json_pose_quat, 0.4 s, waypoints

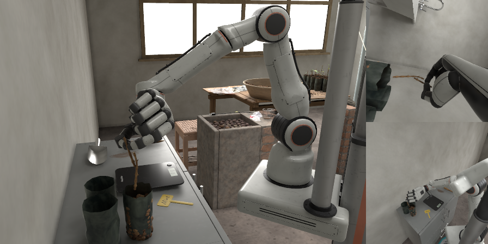R 322 542 1052, 5 96 -28, -95 14 28, 0, tips 25 55 154, 27 74 156, 9 65 89, -15 61 79, -31 59 72. Camera -86 990 1297, 48 -82 -30, -87 -50 -1
{"arm": {"position": [0.322, 0.542, 1.052], "rotation": [0.370, -0.460, 0.656, 0.470], "gripper": 0.000, "thumb": [0.025, 0.055, 0.154], "index": [0.027, 0.074, 0.156], "middle": [0.009, 0.065, 0.089], "ring": [-0.015, 0.061, 0.079], "little": [-0.031, 0.059, 0.072]}}

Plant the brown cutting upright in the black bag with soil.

{"arm": {"position": [0.326, 0.539, 1.001], "rotation": [0.373, -0.470, 0.660, 0.452], "thumb": [0.025, 0.059, 0.153], "index": [0.027, 0.071, 0.155], "middle": [0.009, 0.064, 0.090], "ring": [-0.015, 0.062, 0.079], "little": [-0.030, 0.059, 0.072]}}
